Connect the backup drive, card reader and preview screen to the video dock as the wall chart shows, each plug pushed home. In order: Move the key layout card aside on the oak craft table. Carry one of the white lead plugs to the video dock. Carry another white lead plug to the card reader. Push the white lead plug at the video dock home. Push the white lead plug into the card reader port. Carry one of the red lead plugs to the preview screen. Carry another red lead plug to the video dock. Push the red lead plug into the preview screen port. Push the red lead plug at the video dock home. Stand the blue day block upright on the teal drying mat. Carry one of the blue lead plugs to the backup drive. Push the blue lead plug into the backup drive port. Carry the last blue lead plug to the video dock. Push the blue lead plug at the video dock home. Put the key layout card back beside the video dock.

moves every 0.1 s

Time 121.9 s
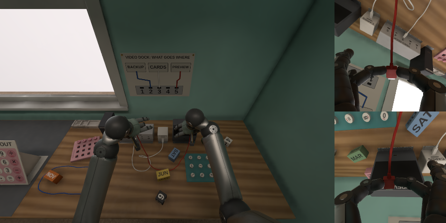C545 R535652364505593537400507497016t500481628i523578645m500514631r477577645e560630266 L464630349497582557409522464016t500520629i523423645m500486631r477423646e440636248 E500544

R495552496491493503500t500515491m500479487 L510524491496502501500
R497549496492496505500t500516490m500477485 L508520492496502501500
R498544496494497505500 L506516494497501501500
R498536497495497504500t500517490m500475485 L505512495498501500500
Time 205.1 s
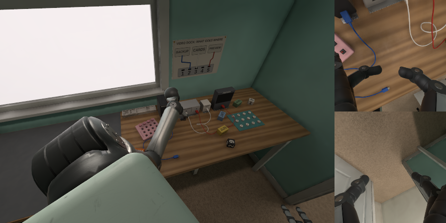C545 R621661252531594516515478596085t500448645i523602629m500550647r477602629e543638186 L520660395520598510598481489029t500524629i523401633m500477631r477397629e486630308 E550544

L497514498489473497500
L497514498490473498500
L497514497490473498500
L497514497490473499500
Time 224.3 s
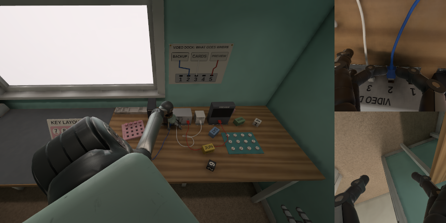C545 R621661252531594516515478596085t500448645i523602629m500550647r477602629e543638186 L507687407509597520401508508013t500518629i523423646m500488631r477423646e476630310 E550544

hold
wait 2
L499499500
L499499501
L500498502
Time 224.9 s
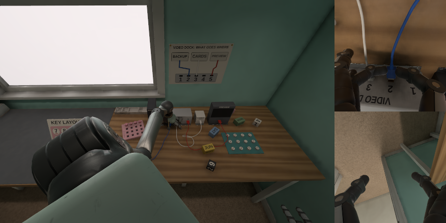C545 R621661252531594516515478596085t500448645i523602629m500550647r477602629e543638186 L507688407509597521401508508013t500518629i523423646m500488631r477423646e476630311 E550544

L500498503
L500498503
L500498503
L500498503
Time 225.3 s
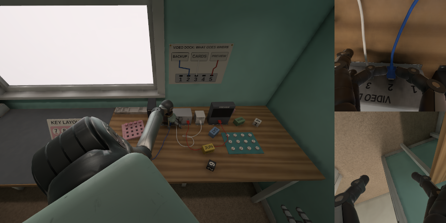C545 R621661252531594516515478596085t500448645i523602629m500550647r477602629e543638186 L507687409509597521401508508013t500518629i523423646m500488631r477423646e476629313 E550544

L500498503
L500499503
L501499504t500491494i500500499m500514492
L501498504t500489493m500517490
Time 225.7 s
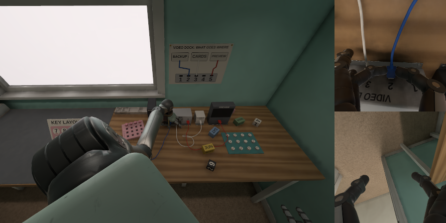C545 R621661252531594516515478596085t500448645i523602629m500550647r477602629e543638187 L508687411509598520401507508013t500518629i523423646m500488631r477423646e476628315 E550544

L501498504t500487492m500519488
L501499505t500486492m500521487
Lt500485491i500499500m500523485
L501498505501500499500t500484490m500524484
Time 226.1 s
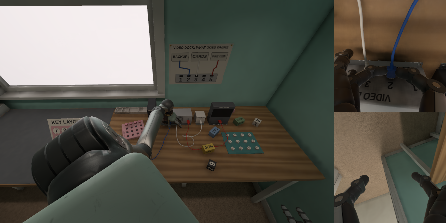C545 R621661252531594516515478596085t500448645i523602629m500550647r477602629e544638187 L508687411509598520401507508012t500518628i523423645m500488631r477423646e476628315 E550544

L501499506
hold
hold
hold
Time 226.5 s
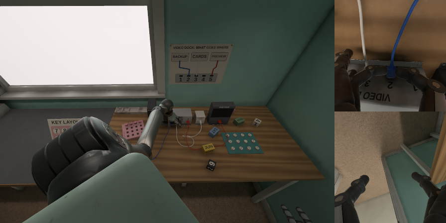C545 R621661252531594516515478596085t500448645i523602629m500550647r477602629e544638187 L508688412509597521401507508012t500518628i523422645m500488631r477423646e476628316 E550544

hold
L501498503t500492496m500513493
L500498501t500500501m500501500
L500499500500500500500t500501500m500500501
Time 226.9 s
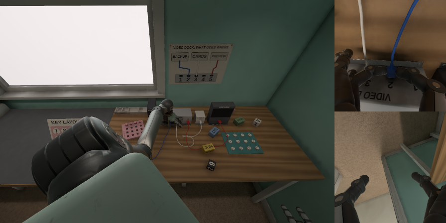C545 R621661252531594516515478596085t500448645i523602629m500550647r477602629e544638187 L508687411509597521401508508014t500518629i523422645m500487631r477423646e476628315 E550544

L499499499m500499500
Lt500501499
L499499498501499499500t500501499m500499499
L500500496503498498500t500505500i500498499m500496499r500498499
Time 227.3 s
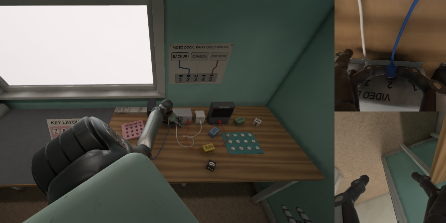C545 R621661252531594516515478596085t500448645i523602629m500550647r477602629e543638186 L507687411509597522401508507016t500520628i523422645m500486631r477423646e476628314 E550544

L501501494504496496500t500505501i500488493m500493499r500487493
L501501492505494495500i500486492m500494499r500483490
L500500491507494494500t500500501i500486492m500497500r500483489
L501501491507495494500t500498500i500489493r500487491
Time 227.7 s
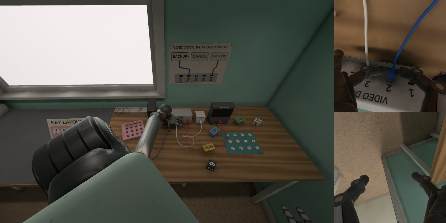C545 R621661252531594516515478596085t500448645i523602629m500550647r477602629e543638186 L508688408515594532401516500026t500524629i523408637m500480630r477407636e473632306 E550544

L500501493505495495500i500491493r500490493
Lt500498500i500491493r500493495
L500499499501499499500
hold
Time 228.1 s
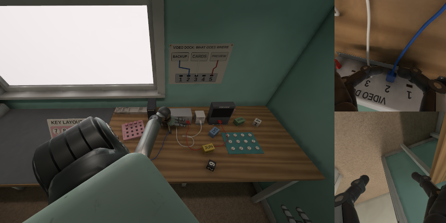C545 R621661252531594516515478596085t500448645i523602629m500550647r477602629e544638187 L508689407517592535402519496024t500522629i523399630m500480631r477398630e472633302 E550544

Lr500499499
L499499498500501500500t500499500m500502500
L498499498500505500500t500496500m500505500
L497499499500509500500
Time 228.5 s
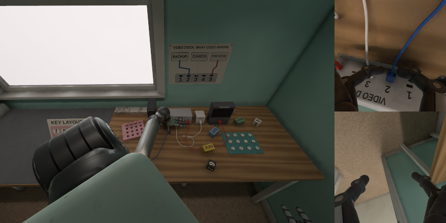C545 R621661252531594516515478596085t500448645i523602629m500550647r477602629e543638187 L507689407519592534402519501020t500520629i523398629m500483631r477398629e472633302 E550544

Lt500496500m500505500
L499499499500502500500t500496500m500505500
Lm500505500
Lt500497500
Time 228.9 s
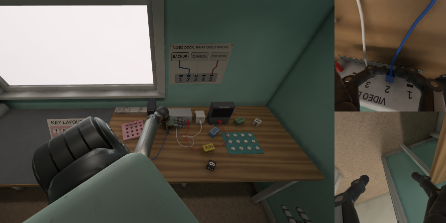C545 R621661252531594516515478596085t500448645i523602629m500550647r477602629e543638186 L507689407520592533402519505010t500516629i523398629m500488631r477397629e473633302 E550544

L500498501t500496500
L501498502500499500500t500499499m500503499
L501499502500497500500t500496497i500504504m500508496r500503503
L502499501500494500500t500498499i500499500m500500501r500500499
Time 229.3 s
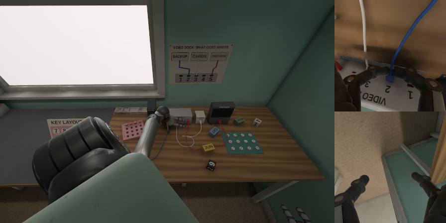C545 R621661252531594516515478596085t500448645i523602629m500550647r477602629e544638187 L508689408519592534402519502004t500514628i523399630m500492629r477398630e473633303 E550544

L502497502501494500500t500498499i500501501m500502499r500501501
L502497504501496500500t500496499i500503502m500504498r500504503
L502497505i500507506r500506505
L502496506501499500500t500497499i500506505m500503499
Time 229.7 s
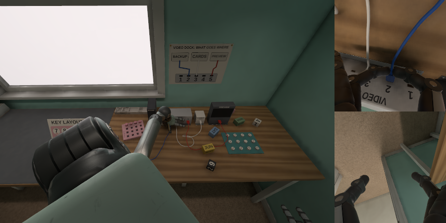C545 R621661252531594516515478596085t500448645i523602629m500550647r477602629e544638187 L508689409517592535402519497003t500513628i523405635m500493629r477403633e472633304 E550544

L501497506t500498499r500506505
L501497506t500498500m500501500r500507505
L500497506t500499500i500499499r500504502
L499497506i500497498m500500501r500499499
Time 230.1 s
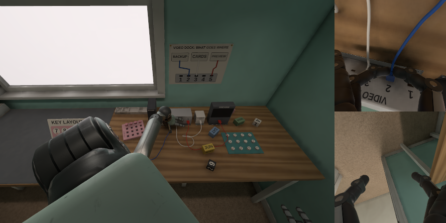C545 R621661252531594516515478596085t500448645i523602629m500550647r477602629e544638187 L508689409516592535402518496003t500513628i523406637m500493629r477409638e472633304 E550544

L499497507i500496497
Li500495496m500499501r500495497
L500497509500500499500t500499500i500496497r500496497
L501498508i500497497r500497497
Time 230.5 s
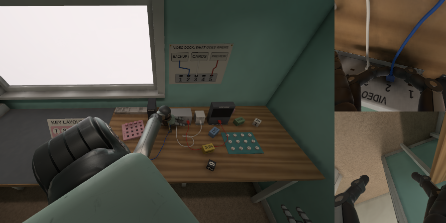C545 R621661252531594516515478596085t500448645i523602629m500550647r477602629e544638187 L508689410516592534402519496003t500513628i523402633m500492629r477404634e472632305 E550544

L502496509r500497498
L502495511i500498498r500497498
Li500499499
hold
L501495509i500501501r500499499
